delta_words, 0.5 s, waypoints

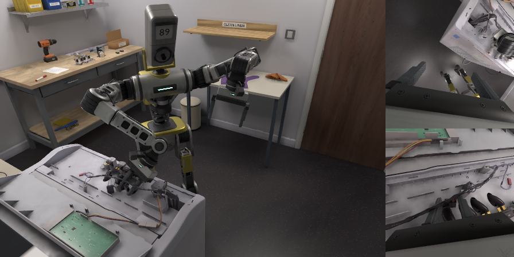R -265 698 726, -63 68 -37, -72 -32 62, 36. L 116 489 872, -23 96 -17, -96 -20 20, 110. Base. Camera 726, -1 52 86, 100 2 0

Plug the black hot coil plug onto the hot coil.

R down 1 tipaway 0 close 21 L right 0 B500500500
